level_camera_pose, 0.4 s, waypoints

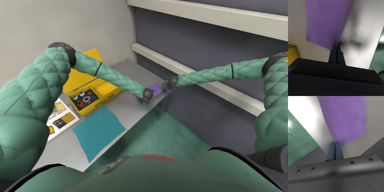R 195 725 624, -20 92 33, -47 -39 79, 2. L -21 725 494, -20 92 33, 47 39 -79, 2. Base. Head -5 52. Camera 750, 0 79 61, 100 0 0
R549681406480592533453461579002 L495681374480592533547539421002 B500500500 E500500

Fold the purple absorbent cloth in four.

R549681406480592533453461579000 L494681373480592533547539421001
